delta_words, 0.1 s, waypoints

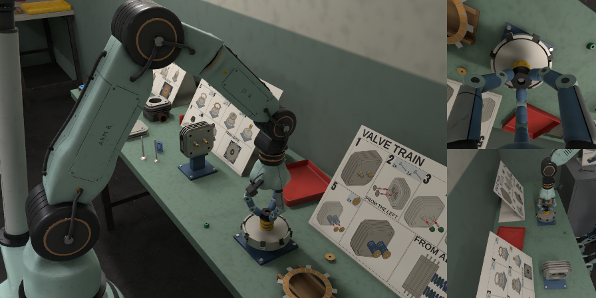R 113 665 843, 0 100 0, -46 0 89, 27, tips 0 -21 146, 18 10 146, -18 10 146. Base. Camera 769, 0 50 87, 100 -1 0

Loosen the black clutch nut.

R up 1 ccw 28 close 14t500510495i487493494m513493494 B499500500
